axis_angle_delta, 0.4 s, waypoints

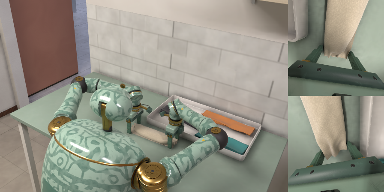R 573 -88 12, 0 0 -100, 100 5 0, 69. L 553 151 12, 0 1 -100, -100 -5 0, 82. Base. Camera -497 -639 972, 71 49 -50, 58 -81 2

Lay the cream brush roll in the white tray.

right position: 0.1 0.0 -0.2; rotation: 0.38 0.92 0.04 0.5; gripper: 6.0
left position: 0.3 0.0 -0.1; rotation: 0.13 0.98 -0.12 0.1; gripper: 7.4
base: 0.0 0.0 0.0
